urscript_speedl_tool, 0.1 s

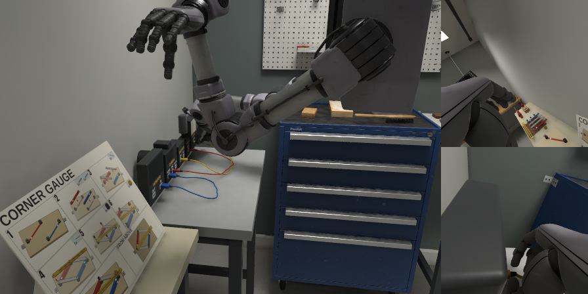R -87 524 1580, -30 94 17, 59 5 80, 6, tips 15 31 108, 22 61 109, 5 44 74, -11 40 66, -27 37 59. L -126 74 717, -28 85 -45, 33 52 79, 96, tips 15 12 123, 26 -105 124, 5 -106 125, -16 -106 122, -40 -102 103. Base. Camera 571, 0 32 95, 100 0 0

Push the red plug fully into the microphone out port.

speedl(in_tool([-0.054, 0.049, -0.131, 0.00, 0.00, 0.00]), a=5) # right
rq_move(205) # right
set_thumb([-0.003, -0.042, 0.011]) # right
set_index([0.000, 0.035, 0.000]) # right
set_middle([0.000, 0.000, 0.000]) # right
set_ring([0.000, 0.000, 0.000]) # right
set_little([0.000, 0.000, 0.000]) # right
speedl(in_tool([0.000, 0.000, 0.000, 0.00, 0.00, 0.00]), a=5) # left
rq_move(0) # left
set_thumb([0.000, 0.000, 0.000]) # left
set_index([0.000, 0.000, 0.000]) # left
set_middle([0.000, 0.000, 0.000]) # left
set_ring([0.000, 0.000, 0.000]) # left
set_little([0.000, 0.000, 0.000]) # left
set_base([0.000, 0.000, 0.00])
